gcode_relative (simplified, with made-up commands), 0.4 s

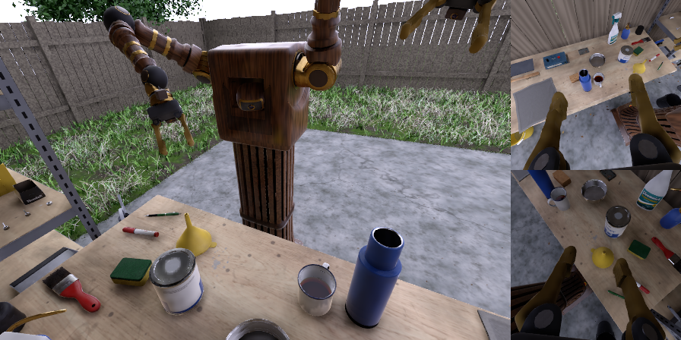R 451 -57 322, 36 53 -77, 65 -74 -20, 63. L 284 501 561, 71 -28 -65, -19 -96 20, 100. Camera 866 434 590, -74 -43 -52, -47 88 -6

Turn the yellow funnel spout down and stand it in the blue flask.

T1 G91 G1 X15.9 Y10.3 Z-84.1 A-7.3 B0.0 C-6.7 S52.9
